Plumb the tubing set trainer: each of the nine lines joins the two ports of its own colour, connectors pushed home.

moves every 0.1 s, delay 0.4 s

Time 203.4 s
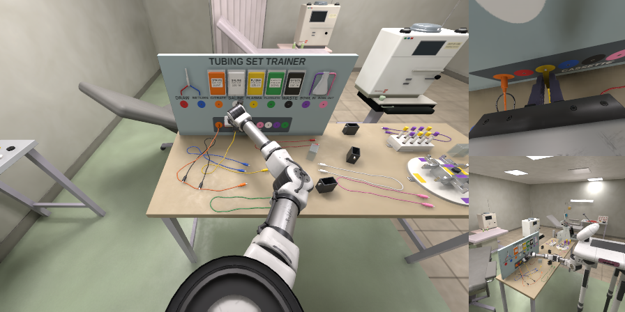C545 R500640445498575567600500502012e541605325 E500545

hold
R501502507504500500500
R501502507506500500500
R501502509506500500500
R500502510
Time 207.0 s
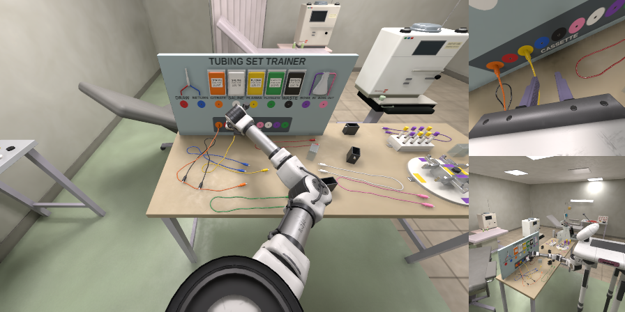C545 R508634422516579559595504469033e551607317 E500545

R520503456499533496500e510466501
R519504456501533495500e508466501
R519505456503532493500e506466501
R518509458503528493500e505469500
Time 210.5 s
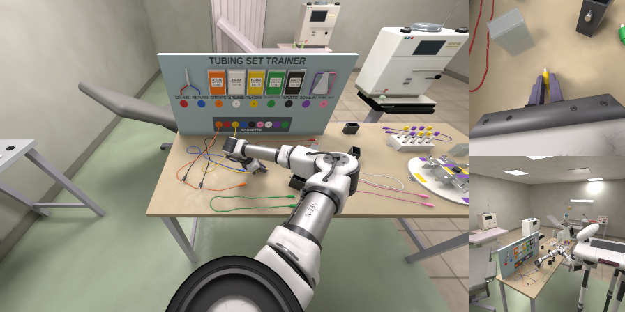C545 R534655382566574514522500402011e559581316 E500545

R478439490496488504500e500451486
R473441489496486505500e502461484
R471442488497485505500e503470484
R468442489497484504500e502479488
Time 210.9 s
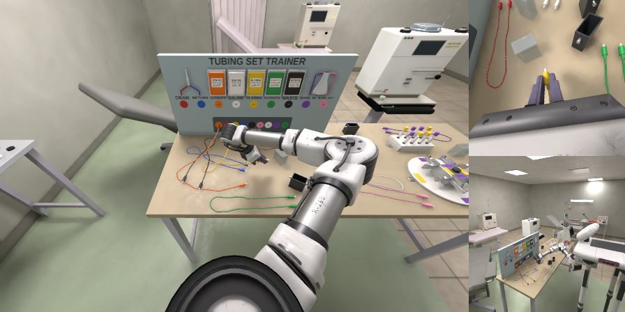C545 R532637382564575517526500403011e559568315 E500545

R468443491498484503500e499481491
R467443495498484503500
R467442499499484503500
R466442503501484503500
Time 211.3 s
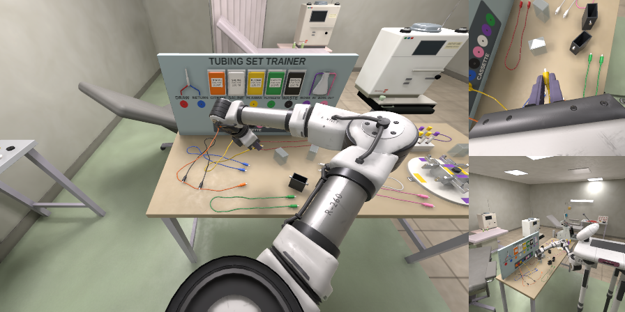C545 R521613377554580525545498410011e559551309 E500545

R466442506505484502500
R465442512510484501500e489487502
R468444518513484500500e491499508
R481460533512484499500e495508510
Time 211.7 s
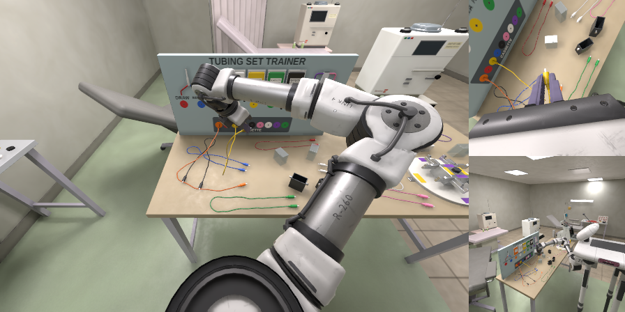C545 R506586376542583536566500425011e557540305 E500545

R497481545508484498500
R514509549500484498500
R526531544494484498500
R533544540492484498500
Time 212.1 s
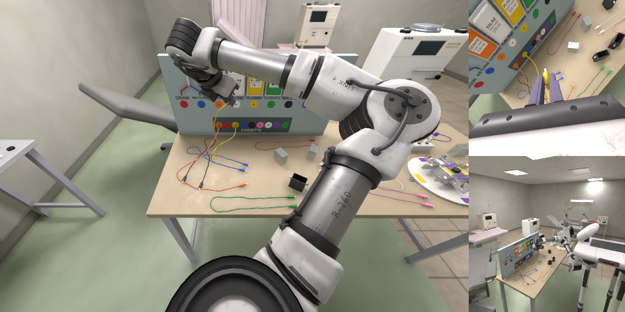C545 R494566381533577554579509439011e553537307 E500545

R535547537494484499500
R534548537497484499500
R534548537500484498500
R533547539503484498500
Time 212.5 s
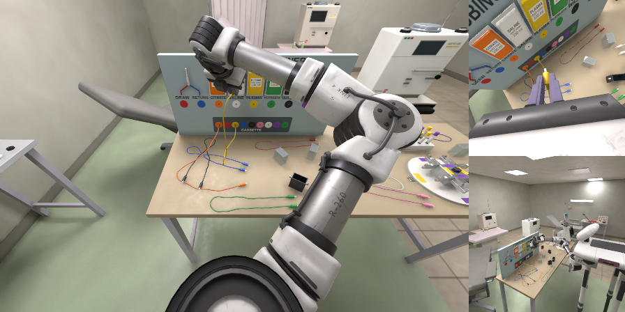C545 R500571399522578559591506458011e555544309 E500545

R531546540505485498500
R526544540505488498500
R519541540505490498500
R510531539503494499500
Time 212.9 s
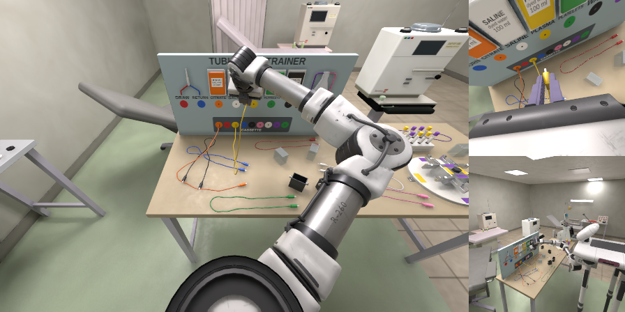C545 R513589414511579560598502479011e562558309 E500545

R504520537502497500500
R501510531
R501506523
R501502513
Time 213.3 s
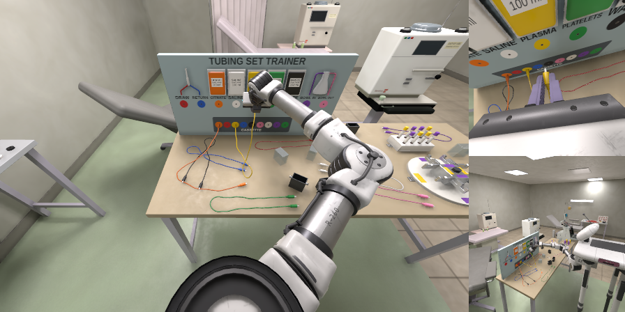C545 R522605430502575566600500496011e563571311 E500545

hold
hold
hold
hold
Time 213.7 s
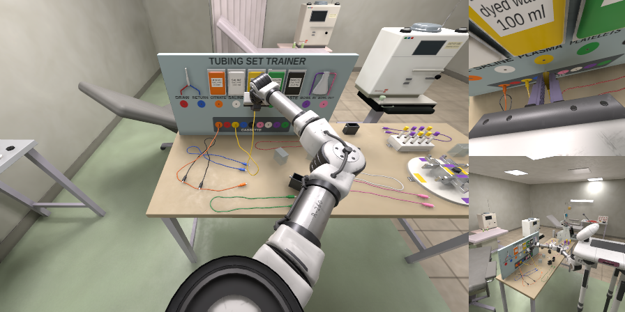C545 R523609441501575567600500498011e556575319 E500545

hold
R500500501
R500500504
R499499507
R499499508
R500499507
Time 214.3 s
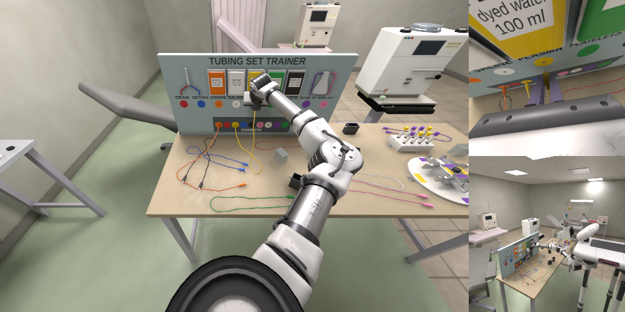C545 R523609441501575567600500497011e555575319 E500545

R500500506
R500500505
R500500505
R500500506
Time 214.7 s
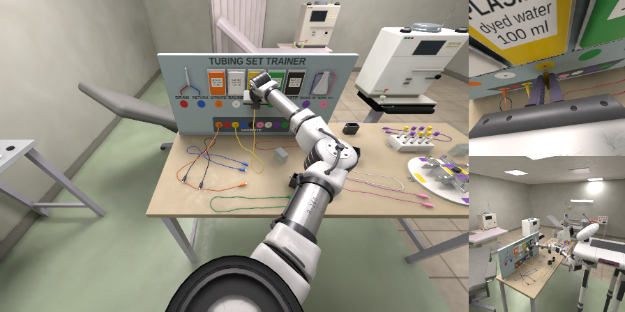C545 R523609444501575567600500497011e554575320 E500545

R500501507
R500501508
hold
R500501507
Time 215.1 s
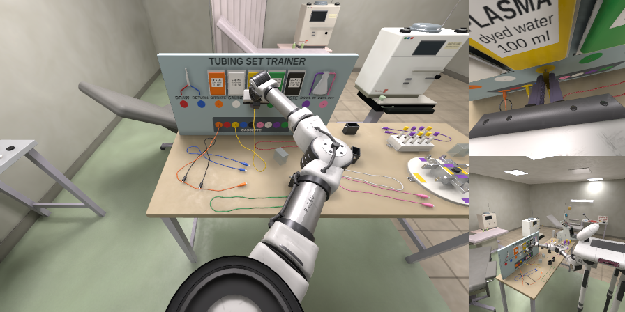C545 R523609446502575566600500497011e551575322 E500545

hold
hold
R500501509
R500501510
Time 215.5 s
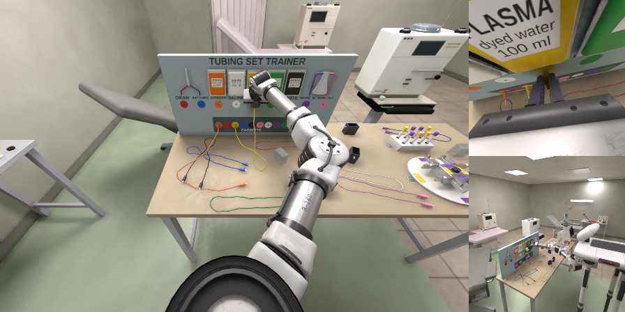C545 R523609447502576565600500497011e550575323 E500545

R500501512
R500502512
R500502511
R500502513
hold
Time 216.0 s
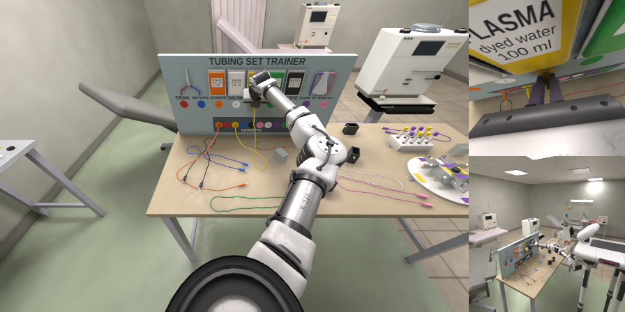C545 R523609448502576565600500497011e549575324 E500545

hold
hold
R500500507
R500500503
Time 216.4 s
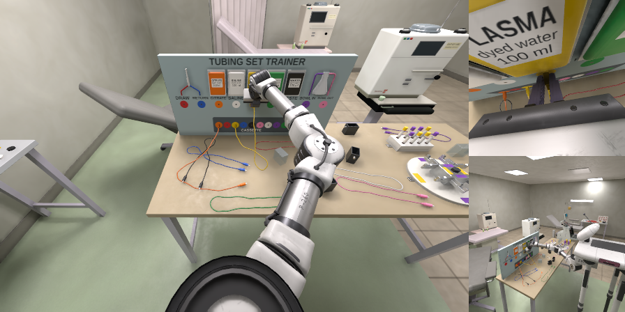C545 R523609448501577564600500498011e548575325 E500545

R500499501
R499499499
R499499499
hold
hold
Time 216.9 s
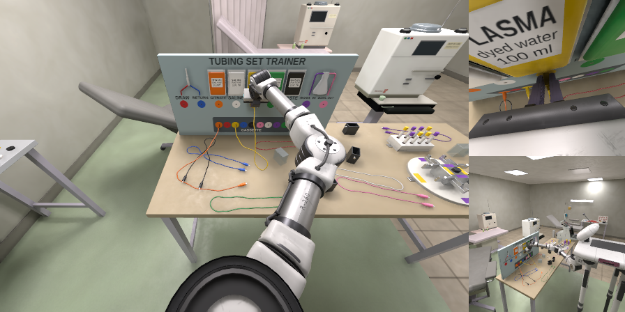C545 R523609447501576565600500498011e550575323 E500545

R500499499500500500521
hold
hold
hold
hold
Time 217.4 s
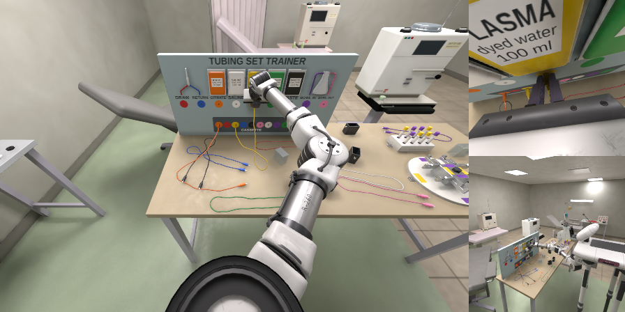C545 R523609447502575567600500497011e550575323 E500545

hold
R500494494
R500482484
R499473469498496498500
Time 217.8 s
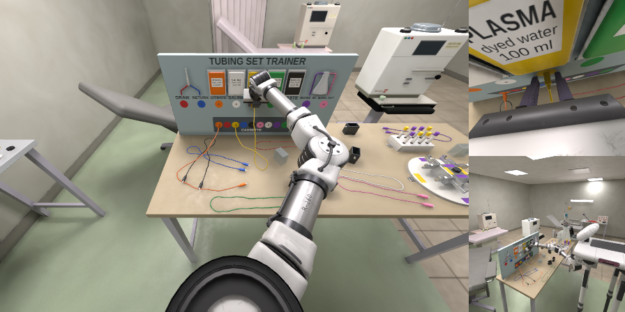C545 R523609447502575567600500497032e550575323 E500545

R498472454494489495500
R494481448490481491500
R487495449487475490500
R479508454486470490500
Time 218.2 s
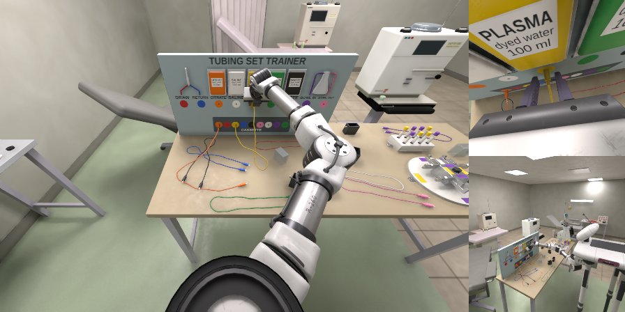C545 R523604443502575567600500498032e552573321 E500545

R473516458486468491500
R470521461487467492500
R468524463488467494500
R467525465489466496500
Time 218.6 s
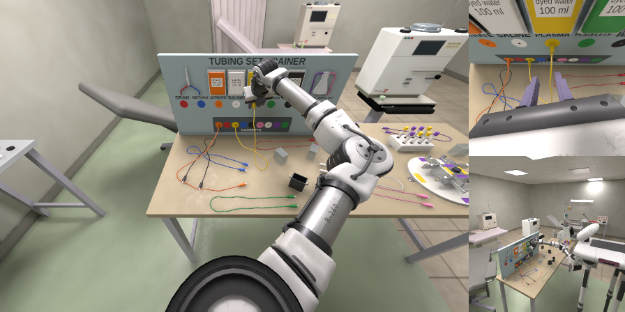C545 R518599421492584553595489531032e563567311 E500545

R466525467490466498500
R466525469491466500500
R466526470492466502500
R466527472493466504500
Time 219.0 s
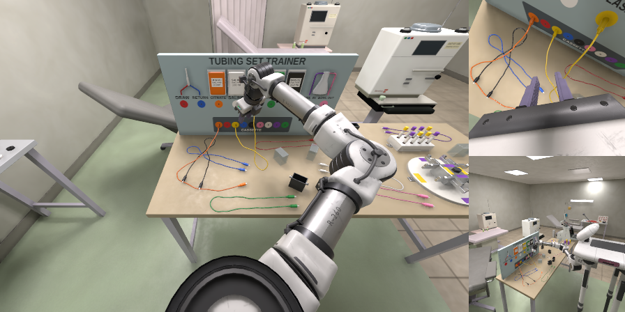C545 R506608406481593533570490571032e563570311 E500545

R467529476494466505500
R467532483495466507500
R469534492497466509500
R473535504498467511500
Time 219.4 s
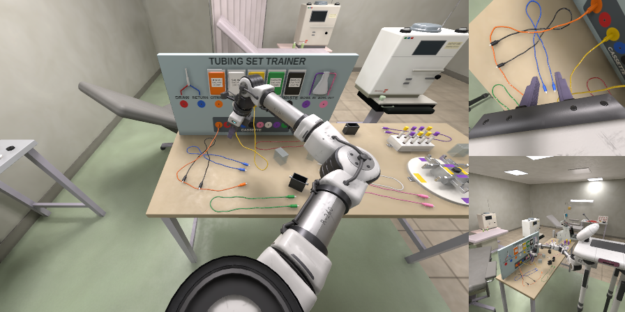C545 R494617396470595513535498594032e561575313 E500545

R479533517498468513500
R486530527499472513500
R492526534500479511500
R497522535501486507500
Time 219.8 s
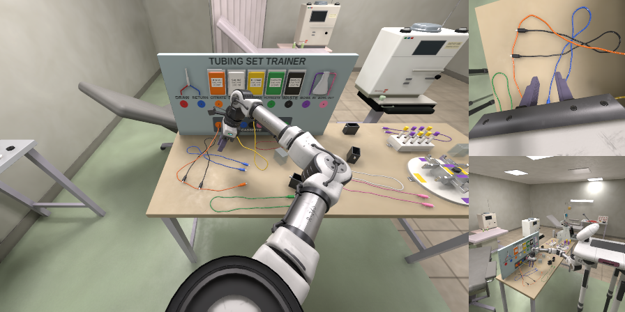C545 R481630390459591491488505599032e555586319 E500545

R499517531501493504500
R500512523
R501506513
R501501505501500499500
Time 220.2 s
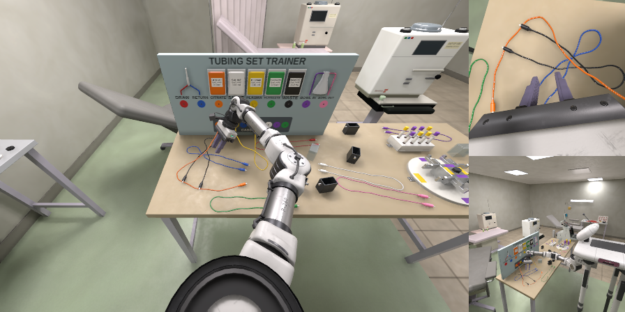C545 R476642400451583473454502589032e537594330 E500545

hold
hold
hold
R501486499
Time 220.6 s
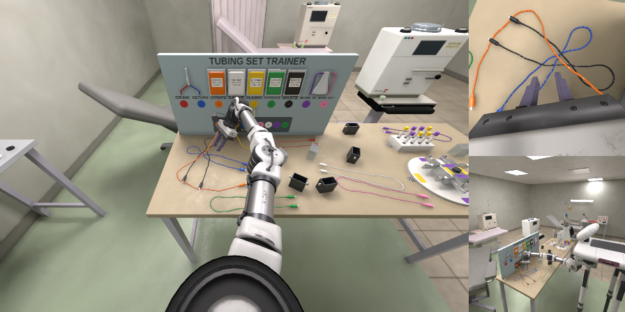C545 R476647408451582471450501587032e520593336 E500545

R502472497500501499500
R505465493498508494500
R509470489495516488500
R511478488492522484500
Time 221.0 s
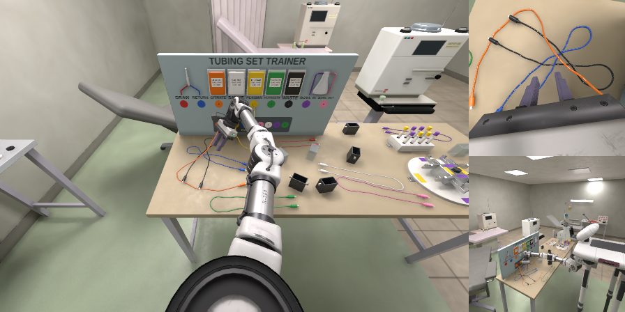C545 R476646408451582471450501587032e520592336 E500545

R511483489492525483500
R511487488493526482500
R512488488494527482500
R512489487495527483500
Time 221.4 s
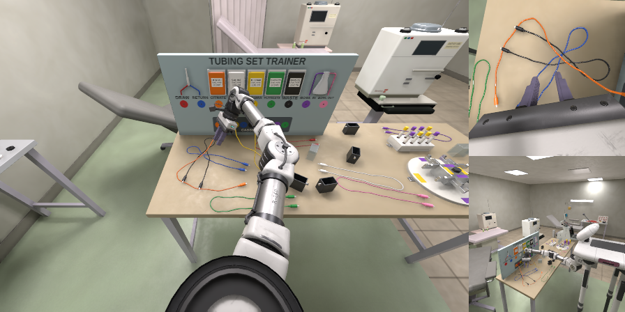C545 R478634405457586475464509593032e528587334 E500545

R512489487496528484500
R512490487497528484500
R513490487498529484500
R513490486500529485500
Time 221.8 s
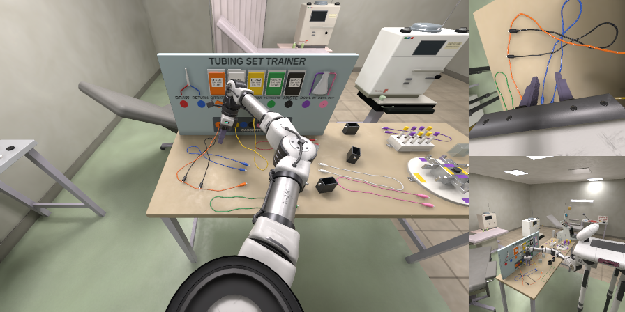C545 R483627400472594481508522597032e539579330 E500545

R513490486501529485500
R513490486502529486500
R512491486502529487500
R512492487503527488500
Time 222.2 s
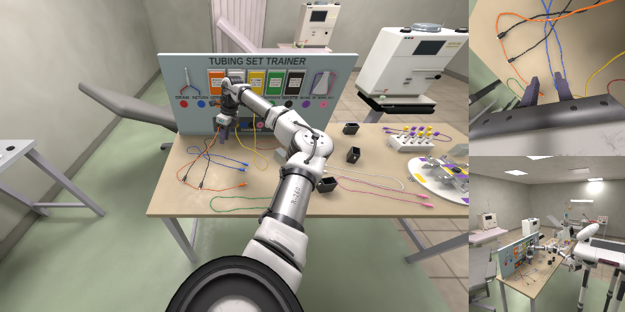C545 R488624395485598486545520587032e543573327 E500545

R511492488504523490500e507488493
R510492489503517493500e507490493
R508493489502511495500
R505496493
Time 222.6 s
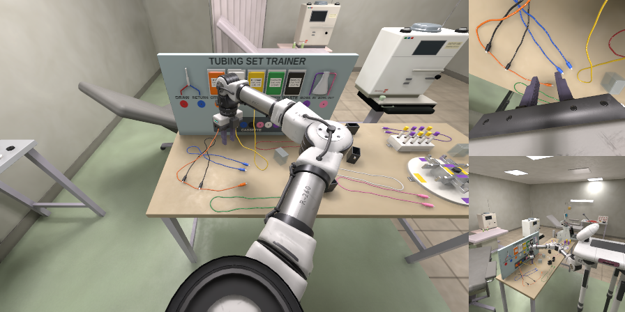C545 R493620390500600492578506563032e548565323 E500545

R502499497500502499500
R501500500
hold
hold
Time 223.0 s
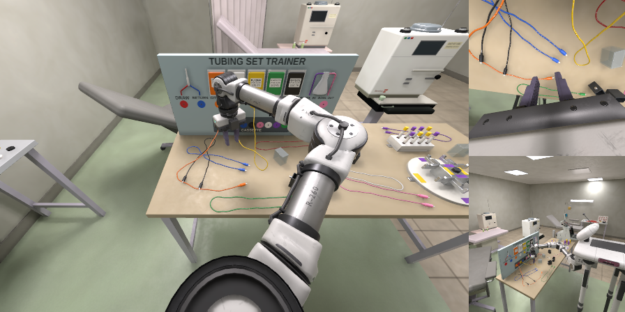C545 R496617385508600495589495544032e551560320 E500545

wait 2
B499505500
B498515500
B497525500
B496532500
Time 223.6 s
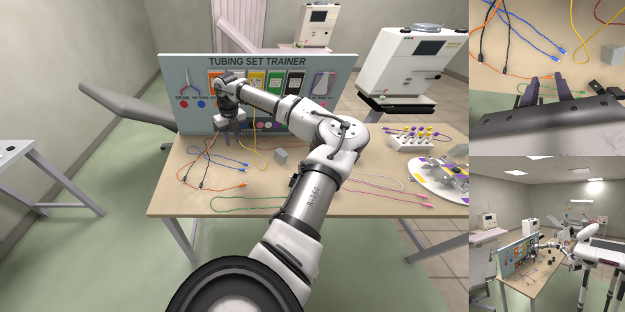C545 R497617385508600495590495544032e551560319 E500545

B496533500
B496530500
B497523500
B498512500
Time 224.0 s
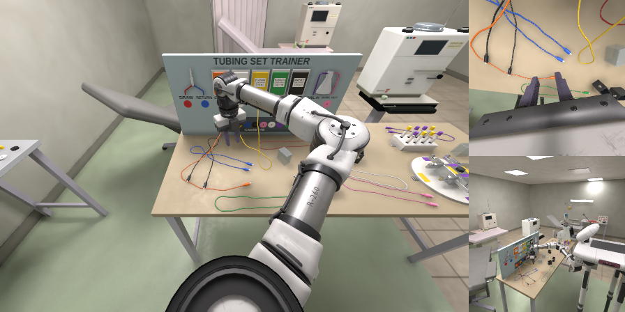C545 R497617385508600495590495544032e553560319 E500545

hold
hold
hold
hold
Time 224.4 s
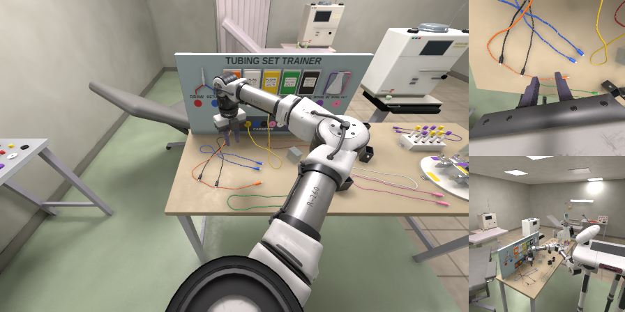C545 R497617385508600495590495544032e552560319 E500545

hold
hold
hold
hold
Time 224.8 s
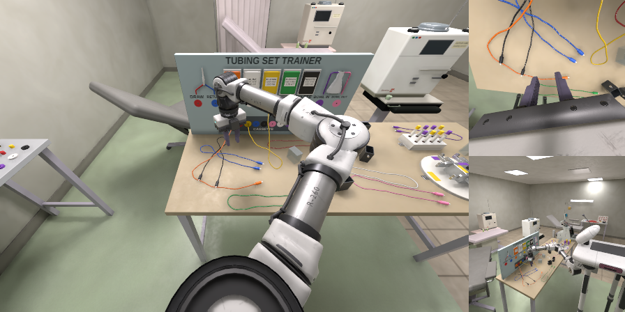C545 R497617385508600495590495544032e551560319 E500545

R504505494502506498500
R510510489504513495500
R513512486506520492500
R512511486508525490500
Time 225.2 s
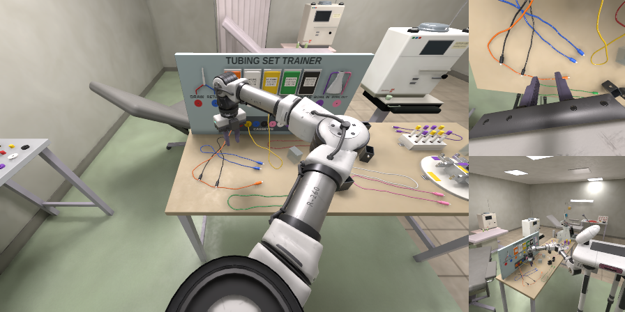C545 R497617385508600495590495544032e551560319 E500545

R512511487509528489500
R513511487511529489500
R513511487512529490500
R513511486514529491500
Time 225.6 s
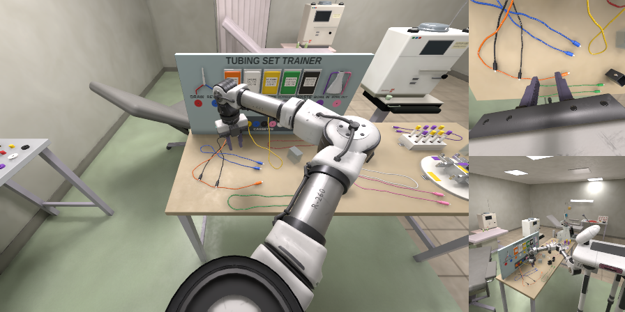C545 R501621380517599500597483519032e554557316 E500545

R512512487515528491500
R512512487516528492500e501497498
R512511488516527492500
R512512487517527493500
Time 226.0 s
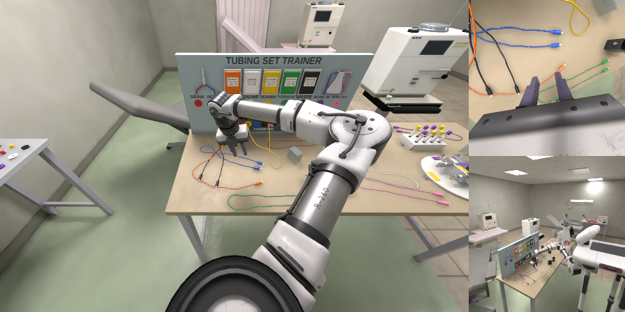C545 R506625375532595506593470477032e555553314 E500545

R512512488519526493500
R511512488520525493500
R511512489521525493500
R510514489521524494500
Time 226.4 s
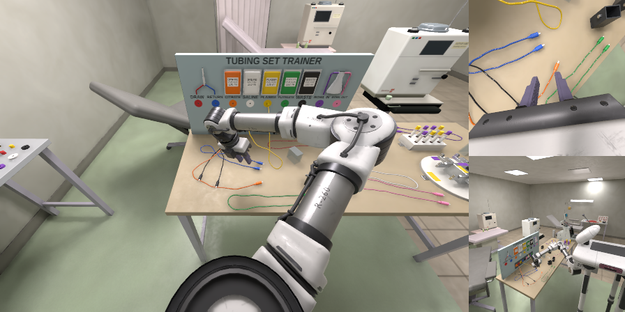C545 R511630370546588512573471438032e555552313 E500545

R510517489519520496500
R509520490516516497500
R506522493509509498500
R502521497
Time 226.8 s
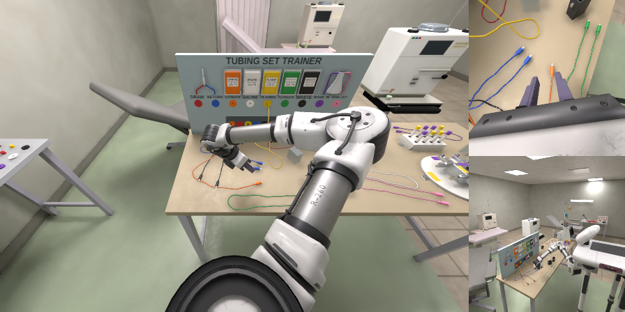C545 R515635365557580517548485413032e554552314 E500545

R500513499
R500505500500500500500
hold
hold
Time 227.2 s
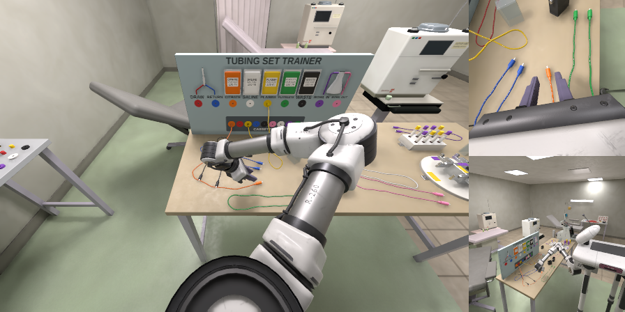C545 R517643362564574520530500405032e553556316 E500545

hold
R508507503
R515515505
R519523506
R516526505
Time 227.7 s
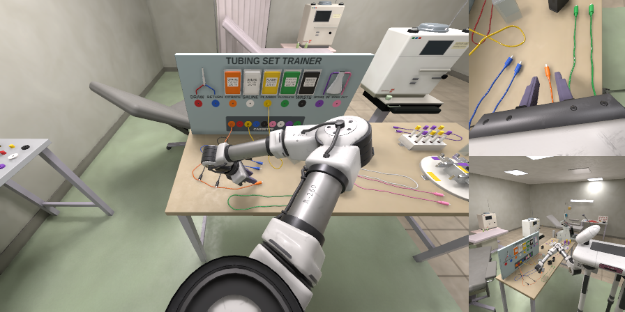C545 R518645362564574520530500405032e553558317 E500545

R510523504501499500500
R504518502
R501509501
hold
